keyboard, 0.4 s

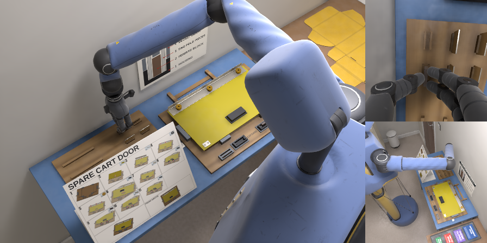R -244 1357 954, 1 100 0, 62 0 -78, 3, tips 0 -14 176, 15 11 178, -15 11 178. Base. Camera 1402, 0 81 58, 100 -1 0

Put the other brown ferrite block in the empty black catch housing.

> r5 x3
